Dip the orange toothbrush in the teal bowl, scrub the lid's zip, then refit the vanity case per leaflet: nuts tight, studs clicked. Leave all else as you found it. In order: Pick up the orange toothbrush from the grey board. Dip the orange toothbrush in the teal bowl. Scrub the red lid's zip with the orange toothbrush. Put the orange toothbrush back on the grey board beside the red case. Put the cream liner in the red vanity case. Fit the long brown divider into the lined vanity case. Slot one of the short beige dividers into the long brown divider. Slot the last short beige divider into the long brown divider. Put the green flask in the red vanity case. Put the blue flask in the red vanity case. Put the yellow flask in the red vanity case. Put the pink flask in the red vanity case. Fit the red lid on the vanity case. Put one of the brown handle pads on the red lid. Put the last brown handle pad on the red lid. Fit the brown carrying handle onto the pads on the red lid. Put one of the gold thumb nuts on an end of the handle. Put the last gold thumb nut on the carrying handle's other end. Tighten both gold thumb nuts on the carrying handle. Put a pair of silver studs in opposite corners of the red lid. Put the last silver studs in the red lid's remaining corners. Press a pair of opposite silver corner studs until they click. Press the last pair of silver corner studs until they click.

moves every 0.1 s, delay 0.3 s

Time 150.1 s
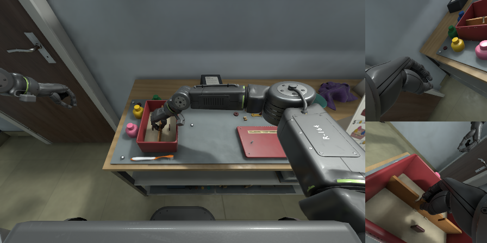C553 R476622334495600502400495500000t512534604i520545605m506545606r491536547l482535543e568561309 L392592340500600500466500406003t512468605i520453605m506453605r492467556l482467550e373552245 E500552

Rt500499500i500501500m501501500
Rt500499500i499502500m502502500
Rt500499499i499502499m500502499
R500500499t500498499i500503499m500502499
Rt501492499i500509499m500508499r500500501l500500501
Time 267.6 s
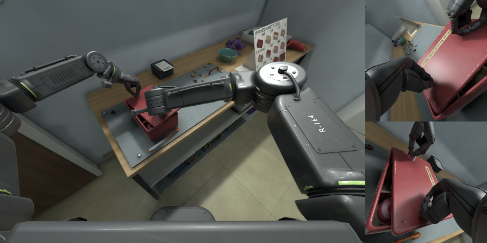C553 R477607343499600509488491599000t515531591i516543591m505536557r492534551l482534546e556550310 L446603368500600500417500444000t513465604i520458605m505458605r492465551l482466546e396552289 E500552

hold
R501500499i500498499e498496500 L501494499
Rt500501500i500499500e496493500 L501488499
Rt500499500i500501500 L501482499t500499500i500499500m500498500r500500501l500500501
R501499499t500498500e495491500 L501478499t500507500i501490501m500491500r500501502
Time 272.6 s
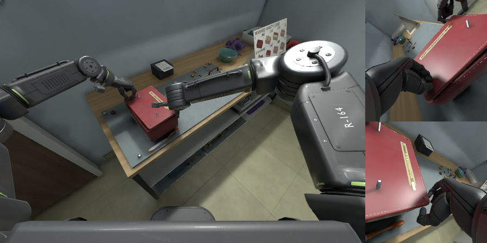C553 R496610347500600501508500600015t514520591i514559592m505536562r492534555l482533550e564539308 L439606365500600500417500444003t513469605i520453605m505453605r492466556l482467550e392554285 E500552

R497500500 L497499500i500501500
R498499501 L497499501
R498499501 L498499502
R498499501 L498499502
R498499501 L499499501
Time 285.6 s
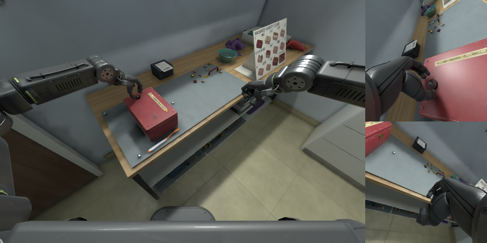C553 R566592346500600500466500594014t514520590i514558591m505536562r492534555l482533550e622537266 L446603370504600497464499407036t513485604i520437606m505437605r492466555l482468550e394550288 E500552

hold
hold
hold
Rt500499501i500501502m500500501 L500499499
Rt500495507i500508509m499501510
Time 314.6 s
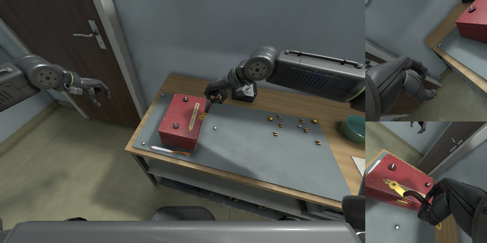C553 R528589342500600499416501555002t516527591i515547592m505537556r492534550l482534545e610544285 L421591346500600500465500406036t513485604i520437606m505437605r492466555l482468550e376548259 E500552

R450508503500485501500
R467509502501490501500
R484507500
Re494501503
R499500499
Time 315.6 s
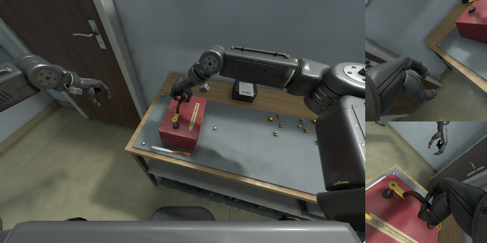C553 R499592345500600500404500526002t516527590i515547592m505537556r492534550l482534545e586546303 L421591346500600500465500406036t513485604i520437606m505437605r492466555l482468550e376548259 E500552

hold
R503500499
hold
Rt499503499i501496497
hold
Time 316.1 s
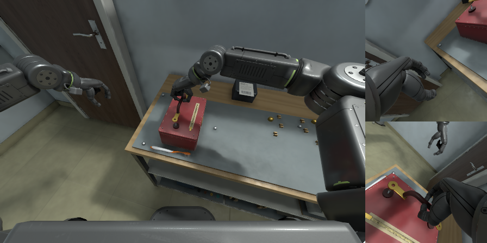C553 R499592345499600500404500526002t516527590i515547592m505537556r492534550l482534545e586546303 L421591346500600500465500406036t513485604i520437606m505437605r492466555l482468550e376548259 E500552

hold
R500502499501498500500
R499505498502496499500
R499507498502495499500
R499507498502496499500
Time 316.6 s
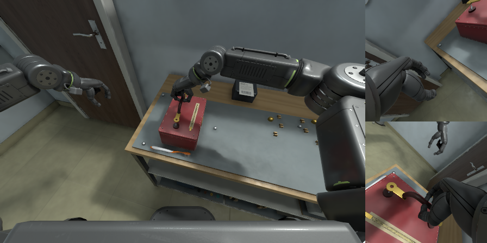C553 R500592345500600500404500526002t514526590i516547591m505537556r492534550l482534545e587546303 L421591346500600500465500406036t513485604i520437606m505437605r492466555l482468550e376548259 E500552

R500506499
R501505499
R501504499
R501503499
hold
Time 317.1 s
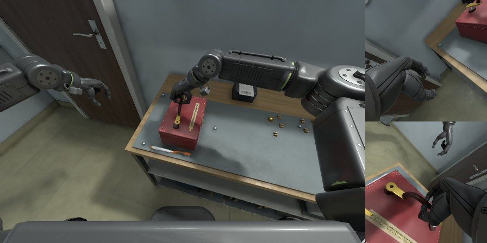C553 R499595345501600502402500521002t514526590i516547591m505537556r492534550l482534545e586548303 L421591346500600500465500406036t513485604i520437606m505437605r492466555l482468550e376548259 E500552

R501501499
R501500498
hold
R501501498t501503499i500497499
R501502499
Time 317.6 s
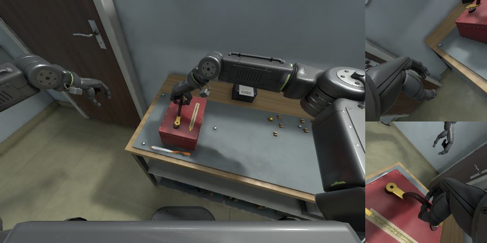C553 R499596345501600502402500521002t514526590i516547591m505537556r492534550l482534545e586549303 L421591346500600500465500406036t513485604i520437606m505437605r492466555l482468550e376548259 E500552

R501504499
R501505500
R501507499
R501508499
R501506499
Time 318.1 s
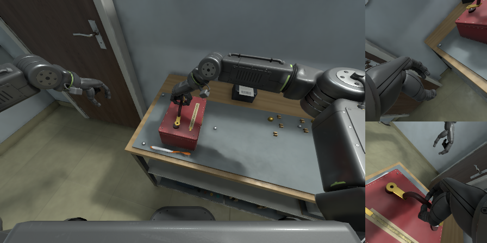C553 R499597345501600502402500521003t515526590i516547591m505537556r492534550l482534545e586549303 L421591346500600500465500406036t513485604i520437606m505437605r492466555l482468550e376548259 E500552

R501502499t500503499i501497499
hold
Rt500503499i500498500
hold
Rt500503499
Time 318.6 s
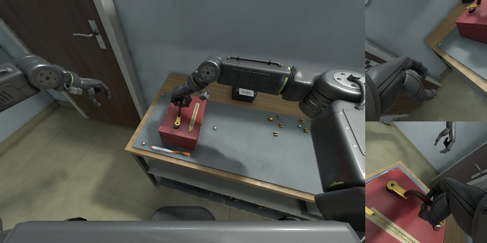C553 R499599345501600502402500521000t515529590i516544590m505537555r492534550l482534545e586550304 L421591346500600500465500406036t513485604i520437606m505437605r492466555l482468550e376548259 E500552

Rt500504499i500498499
Rt500502500i500499500
Rt500499500i500501500m500500501
Rm500500501
Rt500498500i500502500m500500501
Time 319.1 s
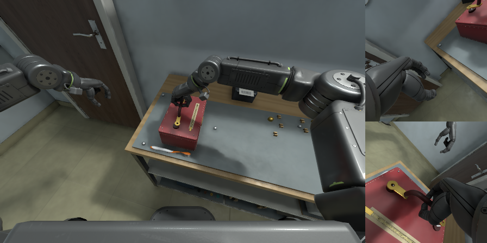C553 R499599345501600502402500521000t515529590i516543591m505537555r492534550l482534545e586550303 L421591346500600500465500406036t513485604i520437606m505437605r492466555l482468550e376548259 E500552

Rt500497500i500503500m500500501
Rt500496500i499503500m499500500
Rt499492500i498511500m500500502r500500502l500500501
Rt499490500i498514500m500498504l501498502
Rt499493500m501498506l501498503
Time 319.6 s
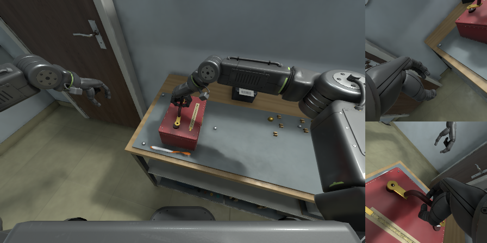C553 R499599345501600502402500521002t515527590i516546591m505537555r492534550l482534545e586550303 L421591346500600500465500406036t513485604i520437606m505437605r492466555l482468550e376548259 E500552

Rt499497500m500500508r500500502
Rm500502507
Rt500501500m500502507r500500502l500500501
Rm500502505l500500501
Rm500501500r500500502l500500501
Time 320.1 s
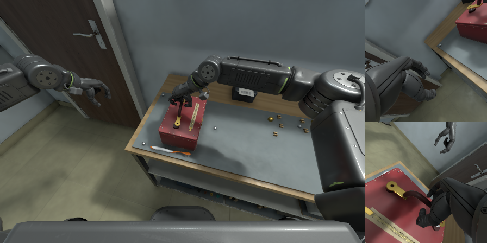C553 R499599345501600503402500521017t514517590i514560591m506535559r492534553l483532548e586550304 L421591346500600500465500406036t513485604i520437606m505437605r492466555l482468550e376548259 E500552

Rm500500498
Rl500500501
R501496499
R501491499l500501501
R501483499e499489500
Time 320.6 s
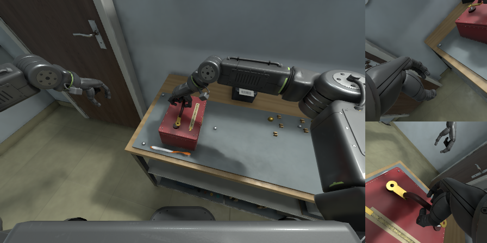C553 R499599345501600502402500521018t514518590i514561591m506537564r492534555l482532549e586550303 L421591346500600500465500406036t513485604i520437606m505437605r492466555l482468550e376548259 E500552

R501474499
R501474499
hold
R501492499
hold
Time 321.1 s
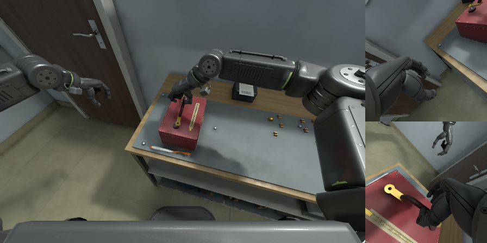C553 R499593345501600503402500521017t514518590i514561591m506537563r492534555l482533550e586547303 L421591346500600500465500406036t513485604i520437606m505437605r492466555l482468550e376548259 E500552

hold
hold
Lt500501501i500498500
Lt500506501i499492501m499507497
Lt500515502i497483501m499519483
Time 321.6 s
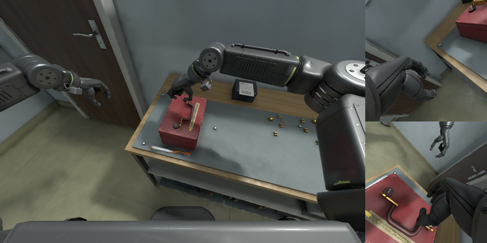C553 R499590345501600502402500521017t514518590i514561591m506537563r492534555l482533550e586545303 L421591346500600500465500406036t513485604i520437606m505437605r492466555l482468550e376548259 E500552

Lt500521500i495479499m500525467
Lt500519498i495483497m501519462
Li496491497m501509477
hold
Lm500500496
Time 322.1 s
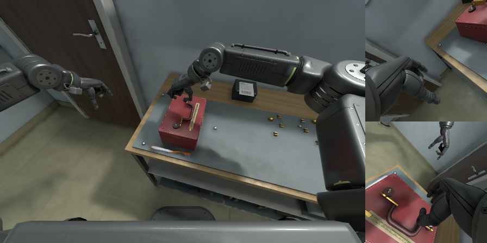C553 R499590345501600502402500521017t514518590i514561591m506537563r492534555l482533550e586545303 L421591346500600500465500406051t513502605i516417606m504460581r492466555l482468550e376548259 E500552

hold
R508499497 L508499498501500501500t500495501i499505500
R520499494500502500500 L522500495502499503500t500489501i499511500
R534499490500504500500 L538500492502499505500t500487501e506493515
R545499488499506501500 L552500490503498507500t500488500i500506499
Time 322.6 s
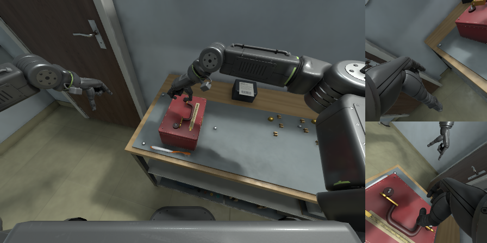C553 R499590345501600502402500521017t514518590i514561591m506537563r492534555l482533550e586545303 L421591346500600500465500406058t513510603i513415605m505464563r492466555l482468550e376548259 E500552

R551499486499507501500 L560500489504497508500t500489500i500506499
R553499486499507500500 L564500488504497508500t500488500i500511500
R554499485499507500500e538500468 L564500488504497508500t500489500i500511500
R554498485499507500500e536500466 L564499488504498508500t500491500i500505500
R554498485498507500500e535501463 L564499488504498508500t500501500i500503500e541483551
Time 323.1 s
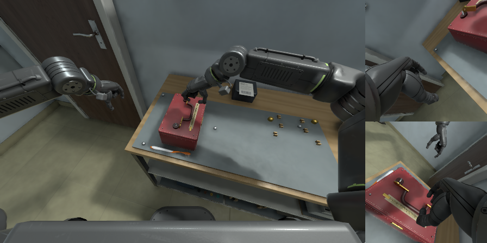C553 R514590341500600502404499528017t514518590i514561591m506537563r492534555l482533550e598546296 L438592343492600504468501405034t513493605i512429605m505464562r492466555l482468550e379546266 E500552

R554498485498507500500e532503462 L564499488504498508500t501491498i502513497m500500499r500500499e551470551
R551499486498506500500e528503463 L564500488504497508500t500499500i500503500m500499500r500501500e562460549
R545499488499506499500 L563500487504497508500t500493499i500506499m500499500r500501500e571453543
R534499491 L563499487504497508500t501479494i502519494m500500498r500500498l500499499e579450535
R519499494 L562499488504497508500t499500500i500498500m500500501r500499500l500500501e588451526
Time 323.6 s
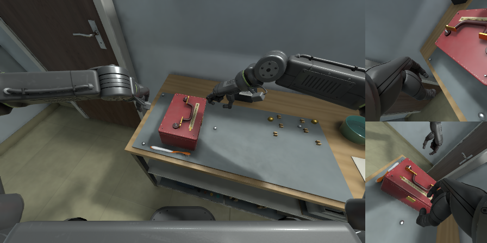C553 R537590335500600501408499538017t514518590i514561591m506537563r492534555l482533550e614546281 L465592339480598508471502404016t513482604i513443604m505464562r492466555l482468550e393540286 E500552

R508499497499501500500 L562501488504497508500t500505501l500500501e595454516
L561505488504498508500e599460506
L557508489504498507500t500506501i499494501r500500501e594469497
L548510490503498506500e577487496
L534509493502499504500e551502499
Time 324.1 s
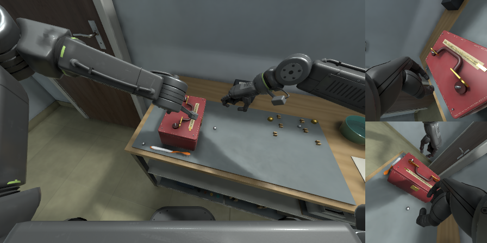C553 R548590333500600500409500542017t514518590i514561591m506537563r492534555l482533550e620547271 L491592334467594513475505403011t513477604i513444605m505463563r492466555l482467550e427520300 E500552

L518506495e524508502
R497499499 L506502498501500501500e508506503
hold
hold
hold
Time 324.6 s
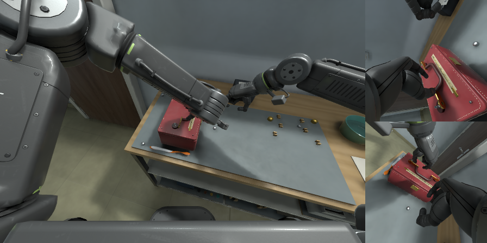C553 R547590333500600499409500542017t514518590i514561591m506537563r492534555l482533550e620547271 L507596331460590515477506403017t513481604i513440605m505463563r492466556l482467550e455514300 E500552

hold
hold
R498499499 L498500499
R497499499 L497500499
hold
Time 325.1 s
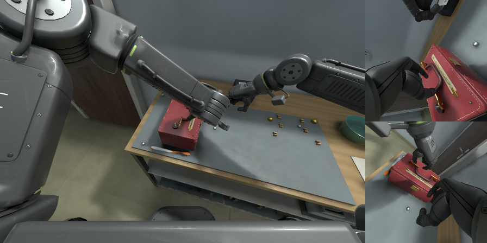C553 R547590333500600499409500542017t514518590i514561591m506537563r492534555l482533550e620547271 L508596331460590515477506403017t513481604i513440605m505463563r492466556l482467550e456515300 E500552

hold
hold
L496507500499500500500t500498500i500501500
L492515501t500496500i500503500m500500499l500500499
L490520502t501492499i501507499m500500497r500500498l501500498
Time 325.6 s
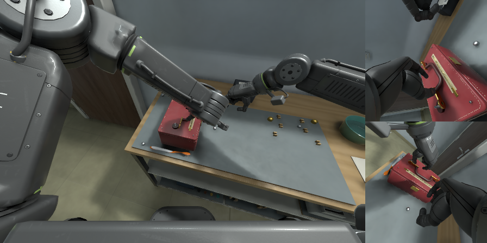C553 R547590333500600499409500542017t514518590i514561591m506537563r492534555l482533550e620547271 L507596331460590515477506403017t513481604i513440605m505463563r492466556l482467550e456515301 E500552

L491519502499500499500t500497500i500503500m500501500r500501500l501500500e502506502
L492517502t500497500i500504500m500500501e503503501
L493514501t499498501r500500501l500500501
L495509500i500503500
Lt500496500i500504500
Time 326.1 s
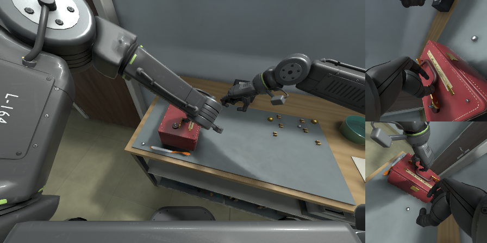C553 R547590332500600499409500542017t514518590i514561591m506537563r492534555l482533550e620547271 L505602332460591514477505403009t513476604i513445605m505464561r492466555l482467550e455517302 E500552

Lt500495500
L498500499t500494500i500504501
Lt500499500i500501500
Lt501495498i501506498m500500499r500500499l500500499
Lt501491496i502510495m500500497r500500497l500500498
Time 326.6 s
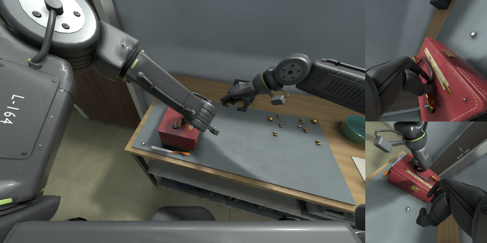C553 R547590333500600499409500542017t514518590i514561591m506537563r492534555l482533550e620547271 L503605333460591514477505403003t513472605i513449605m505463563r492466556l482467550e456518302 E500552

Lt501489496i502511496l501500498
Lm500500497l501500498
Lm500500497r500500498l501500498
Lr500500498
L500499499499500498500m500500497r500500498l500500498
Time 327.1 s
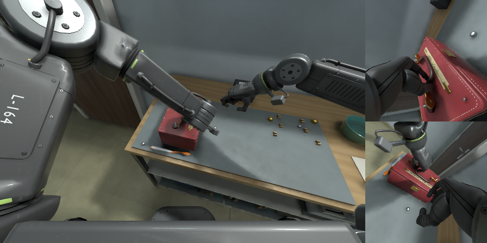C553 R547590333500600499409500542017t514518590i514561591m506537563r492534555l482533550e620547271 L503606333460591514477505403001t513470604i513450605m505463560r492466553l482467548e456518302 E500552

L501498499498500493500
L502497498497499489500m500500497r500500498l500500498
L502496498496499485500
L503496498496499483500
L503496498495500481500m500500498r500499498l500499499
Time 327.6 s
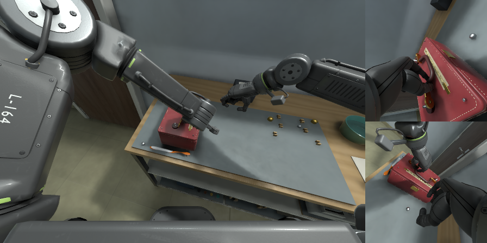C553 R547590333500600499409500542017t514518590i514561591m506537563r492534555l482533550e620547271 L504605333464593512477504403001t513470604i513450605m506463556r492466551l482467546e454518302 E500552

L503497498495500481500e464517505
L503497498494499480500
L502497499494499480500
L500497499495499480500
L499498499495499480500r499499499l500499499
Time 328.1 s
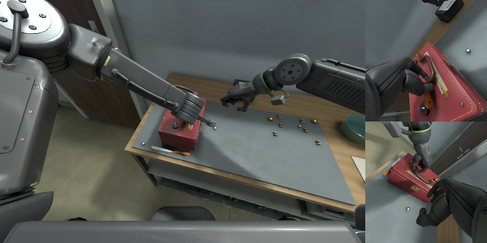C553 R547590333500600499409500542017t514518590i514561591m506537563r492534555l482533550e620547271 L506604332488599506479503402001t512470604i513450605m506463553r492466548l482466544e443521304 E500552

L498498499495500480500
L497499500494500480500
L496499500494500480500
L495499500495499480500
L495500500495499480500
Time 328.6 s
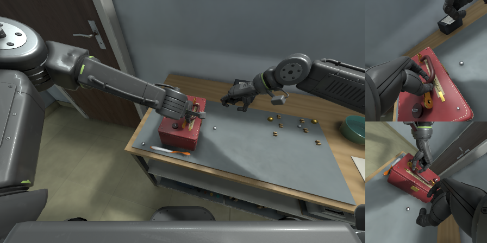C553 R547590332500600499409500542017t514518590i514561591m506537563r492534555l482533550e620547271 L508604332517598497481501402001t512470604i513450605m506463553r491465547l482465543e428529304 E500552

L494500500495500480500
L494500500495500480500
L494501500495500480500
L494501501495500480500e476523488
L494501501495500481500
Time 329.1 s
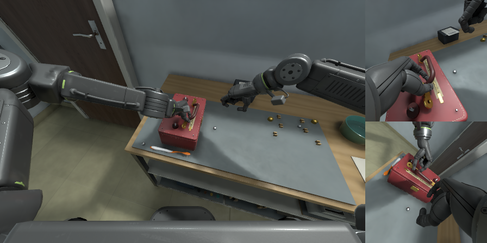C553 R547590332500600499409500542017t514518590i514561591m506537563r492534555l482533550e620547271 L507603332544589490482498402001t512470604i513450605m506463553r491465547l482465543e414538301 E500552

L494501501495500482500
L495502500495500483500
L495502500496500483500
L495502500496500484500t503490497i502511496r500499500
L495502500496500484500
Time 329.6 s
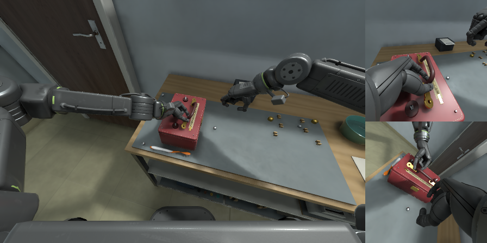C553 R547590332500600499409500542017t514518590i514561591m506537563r492534555l482533550e620547271 L506603332567573484481496402001t512470604i513450605m506463553r491465547l482465543e404548296 E500552

L496501500497500488500
hold
hold
L500500499500500499500
L500500498500500499500
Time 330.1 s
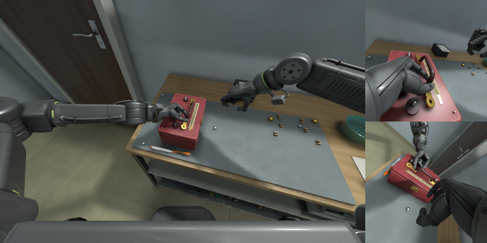C553 R547590333500600499409500542017t514518590i514561591m506537563r492534555l482533550e620547271 L505604333581556480480494402001t514470604i514450605m506463553r491464547l482465543e398558291 E500552

hold
hold
L500499499t500492498i500508498
Lt500497499i500503499
Lt500501500i500499500
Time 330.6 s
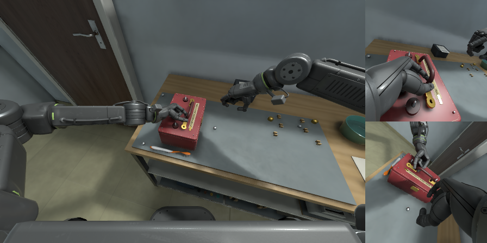C553 R547590333500600499409500542017t514518590i514561591m506537563r492534555l482533550e620547271 L504604332582554480480494402001t514470604i514450605m506463553r491464547l482465543e397559290 E500552

Lt501501500i501499500
Lt501502500i501498500
Lt500502500i500498500
Lt500506500i500494500m500500501r500501501l500500501
Lt499507500i499493500m500501505r500501504l501502502
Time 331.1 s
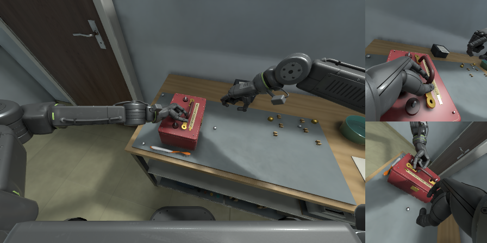C553 R547590333500600499409500542017t514518590i514561591m506537563r492534555l482533550e620547271 L504604333582554480480495402004t514472604i514448605m506463553r491464547l482465543e397559290 E500552

Lt499506500i499495500m500500505r500501503l500501504
Lm500500505r500501506l500501503
Lm500500505
Lr500501504l500500501
Lm500500502r500500502l500500501
